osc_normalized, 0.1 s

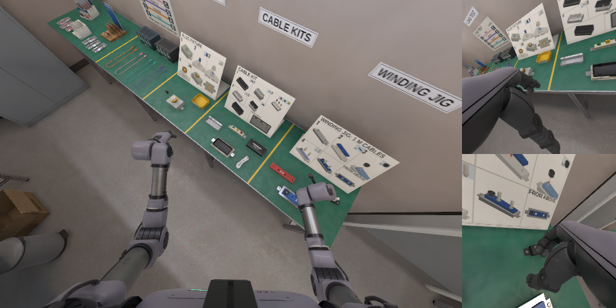R 343 -477 103, 1 0 -100, 15 -99 0, 42, tips 15 18 124, 23 76 125, 5 75 125, -11 40 66, -27 38 59. L 537 316 236, 0 0 -100, -100 0 0, 96, tips 15 12 123, 26 -105 124, 5 -106 125, -16 -106 122, -40 -102 103. Base. Camera 216 1 968, 36 1 -93, 2 -100 0

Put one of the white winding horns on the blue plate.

[-0.004, -0.145, -0.002, 0.003, 0.000, 0.008, 0.11, 0.000, 0.000, 0.000, 0.000, 0.000, 0.000, 0.000, 0.000, 0.000, 0.000, 0.000, 0.000, 0.000, 0.000, 0.000, 0.000, 0.000, 0.000, 0.000, 0.000, 0.000, -1.00, 0.000, 0.000, 0.000, 0.000, 0.000, 0.000, 0.000, 0.000, 0.000, 0.000, 0.000, 0.000, 0.000, 0.000, 0.000, 0.000, 0.000, 0.000]
